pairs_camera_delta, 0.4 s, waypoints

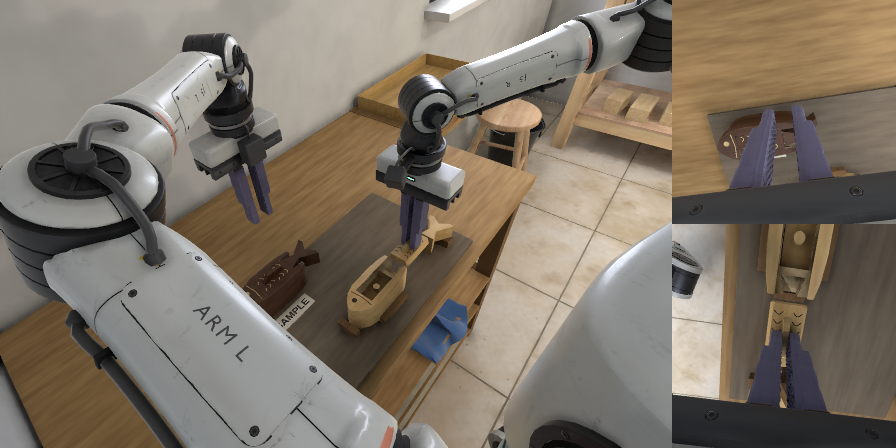R 137 27 660, 7 72 69, -75 -42 51, 6. L -136 -23 639, 7 71 70, 66 -56 50, 18. Base. Camera 576, -7 -71 -70

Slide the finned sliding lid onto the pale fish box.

R: position x=-32 y=+29 z=-24 rotation rx=+0.5 ry=-0.4 rz=-0.3 grip=-6
